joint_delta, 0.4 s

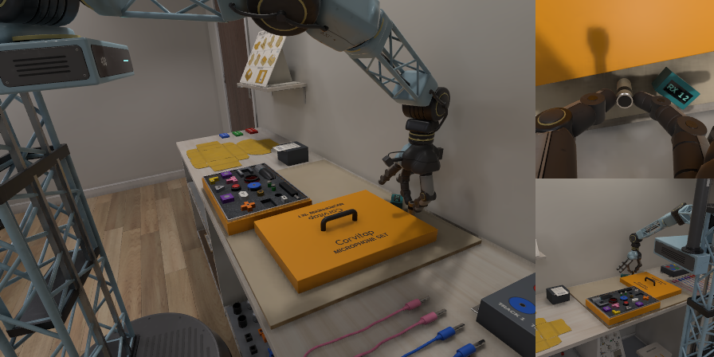R joints 28 94 50 56 -67 55 -64, 891 -83 816, 0 2 -100, 8 100 2, 20, tips 0 -23 176, 30 125 157, 0 21 178, -30 124 158. Torso joints 760. Base. Camera 353 -745 1242, 17 91 -39, 97 -22 -9

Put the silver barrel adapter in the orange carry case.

R502494499508501500503483t500502500i500495505m500496499r500497503 B500500500
